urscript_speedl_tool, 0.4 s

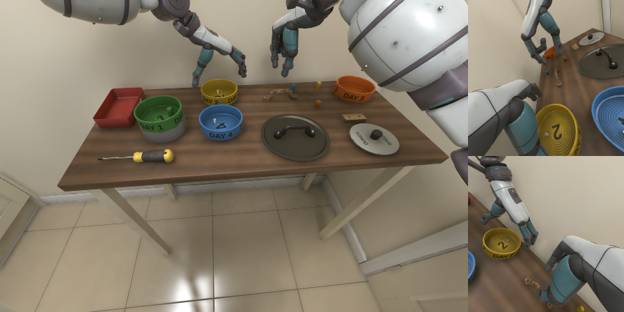R 145 261 592, -1 100 1, -33 -1 94, 22, tips 21 29 154, 22 88 155, 9 55 92. L -49 323 627, 0 100 1, -91 0 -41, 119, tips 22 30 142, 30 -146 143, 6 -146 144. Base. Camera 395, 0 76 65, 100 0 0

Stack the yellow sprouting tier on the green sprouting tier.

speedl(in_tool([0.000, 0.000, 0.000, 0.00, 0.00, 0.00]), a=5) # right
rq_move(208) # right
set_thumb([0.000, 0.000, 0.000]) # right
set_index([0.000, 0.000, 0.000]) # right
set_middle([0.000, 0.000, 0.000]) # right
speedl(in_tool([0.001, 0.005, 0.016, 0.00, 0.00, 0.00]), a=5) # left
rq_move(0) # left
set_thumb([0.000, 0.000, 0.000]) # left
set_index([0.000, 0.000, 0.000]) # left
set_middle([0.000, 0.000, 0.000]) # left
set_base([0.000, 0.000, 0.000])
